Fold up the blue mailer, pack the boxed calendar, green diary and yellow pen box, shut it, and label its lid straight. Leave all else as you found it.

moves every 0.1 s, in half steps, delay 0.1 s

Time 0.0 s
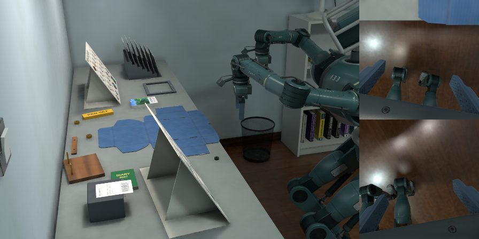C524 R593670733500600501503499600110e651628778 L554673638499600500504500600110e591629573

hold
R500496500 L500496500
R500488500e500488500 L500488500e500488500
R500476500e500474500 L500476500e500474500
R500466500e500464500 L500464500e500464500
R500456500e500460500 L500456500e500460500
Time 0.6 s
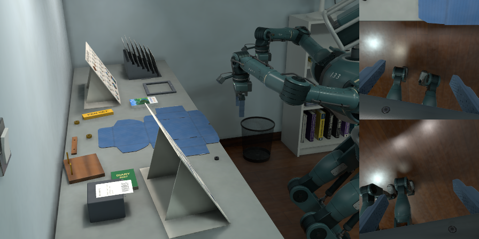C524 R593666733500600501503499600110e651625778 L554669638499600500504500600110e591626573

R500450500e499456498 L500450500e501456502
R500454500e499458498 L500454500e501458502
R500460500e500462500 L500460500e500462500
R500462500e500462500 L500462500e500462500
R500464500e500462500 L500464500e500462500
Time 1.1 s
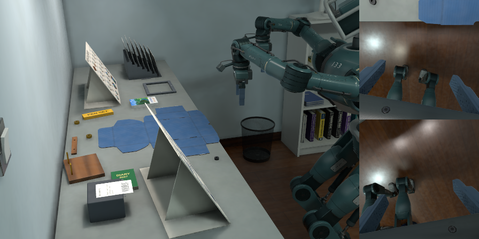C524 R593653733500600501503499600110e651614778 L554656638499600500504500600110e591614573

R500464500e500464500 L500464500e500462500
R500466500e500464500 L500466500e500464500
R500464500e500464500 L500462500e500464500
R500464500e500464500 L500464500e500464500
R500466500e500464500 L500466500e500464500
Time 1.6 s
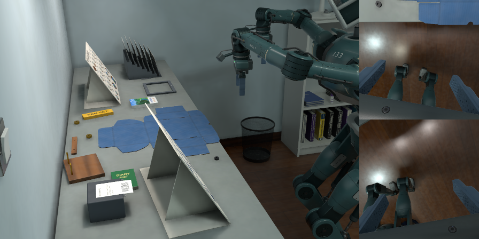C524 R593643732500600501503499600110e651604778 L554646638499600500504500600110e591604573

R500464500e500464500 L500466500e500464500
R500464500e500464500 L500464500e500464500
R500466500e500464500 L500464500e500464500
R500464500e500464500 L500464500e500464500
R500464500e500464500 L500464500e500464500
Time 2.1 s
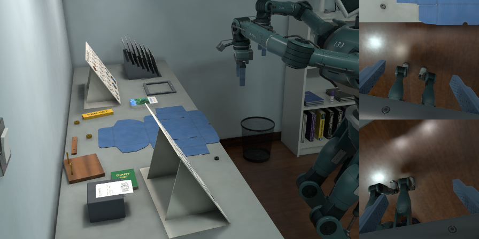C524 R593633732500600501503499600110e651594778 L554636638499600500504500600110e591594573

R500466500e500464500 L500466500e500466500
R500472500e501468502 L500472500e499468498
R500484500e501476502 L500484500e499476498
hold
hold
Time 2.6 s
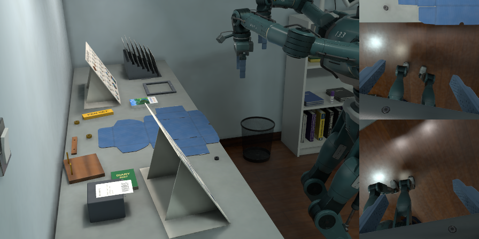C524 R593627733500600501503499600110e651585778 L554629638499600500504500600110e591585573

R500498500
hold
hold
hold
R499500496497502500500
R497502487494504499500
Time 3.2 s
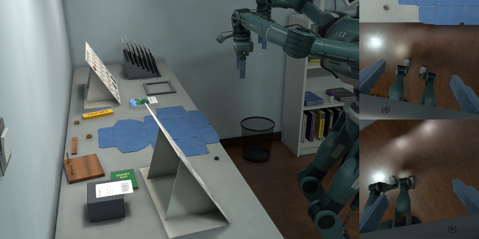C524 R593626733500600501503499600110e651585778 L554629638499600500504500600110e591585573

R496504478490508500500
R494506469484512499500
R494506459479516499500
R494506449473522498500
R493504438469526496500
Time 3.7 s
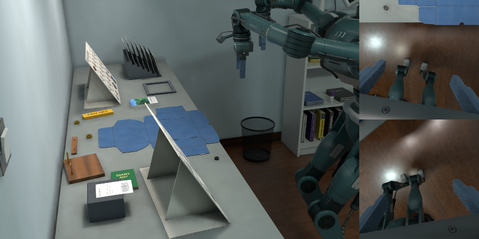C524 R592628725500599489512511599110e650585778 L554629638499600500504500600110e591585573

R492500430465530494500
R489494423461536489500
R488490419455542484500
R483482415451546479500
R480472415448550472500
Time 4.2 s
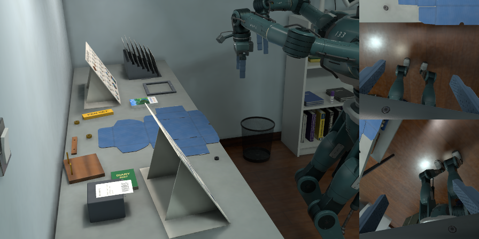C524 R589627706499590455544540580110e648586778 L554629638499600500504500600110e591585573

R476464415445554464500
R466456420442560457500
R458450429438562449500
R448448439436566443500
R438448455435568434500
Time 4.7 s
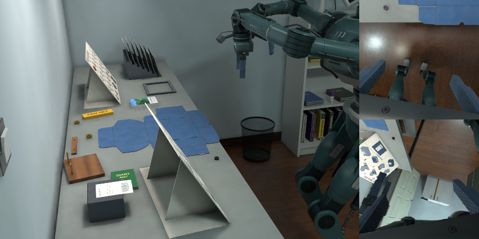C524 R581617683491557418589542519110e644588777 L554629638499600500504500600110e591585573

R427452470433566425500
R416460489431568419500
R406476509428570416500
R403494529428570412500
R404516543426570410500
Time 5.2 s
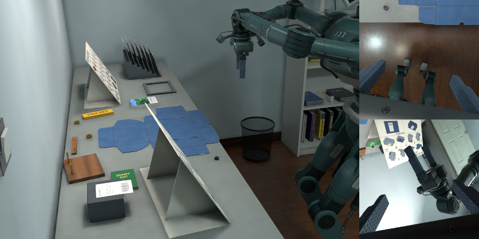C524 R560606677457517411581463454110e639592776 L554629638499600500504500600110e591585573

R410540556425570409500
R419560559430570415500e482524496
R430562533451562432500e458514482
R443558501471552449500
R459566486482546453500
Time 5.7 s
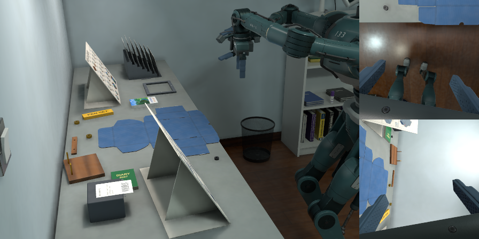C524 R537617689420519443496403474110e633597774 L554629639499600500504500600110e591585573

R478576484486544453500e437508460
R494582489488544449500e443510458
R504588512475554438500e454510462
R513588533463568432500
R528588539461576432500
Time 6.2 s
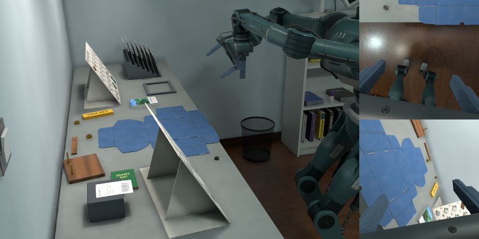C524 R532639687419553475444417506110e617599764 L554630638500600500504500600110e591586573

R544584532466574436500
R549566528471572442500
R547550532472570451500
R543538530474566457500
R542530526478562461500e499502498
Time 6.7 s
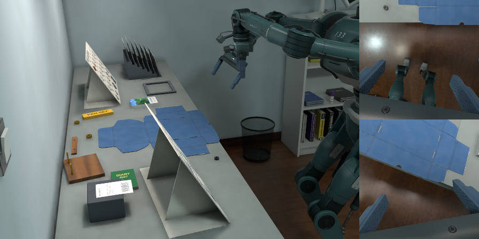C524 R543659697452588499439467572110e612603760 L554629638499600500504500600110e591585573

R542524518482556463500
R540518512487550467500
R537514509490544470500
R533508507491540474500
R529504505494534479500
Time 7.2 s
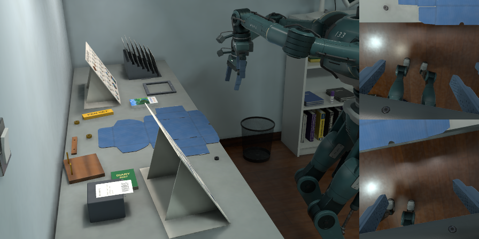C524 R555665702484599502479495598110e611604759 L554629638499600500504500600110e591585573

R522504503497526482500
R517502499497518487500
R513502500498512491500
R506500501498506494500
R501500502
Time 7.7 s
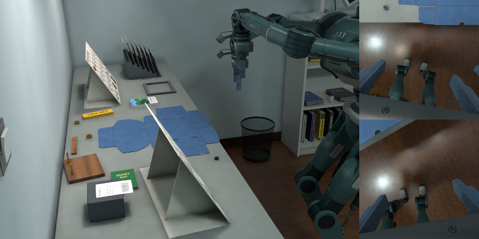C524 R561666702499600500502500600110e611605759 L554629638499600500504500600110e591585573

hold
hold
hold
B502499501
B507495503
B514490506
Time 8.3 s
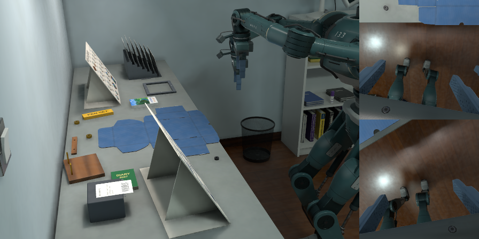C524 R560665703500600500502500600110e611605759 L554629638499600501503500600110e590585573

B521485509
B527480512
B533476514
B539473517
B544470519
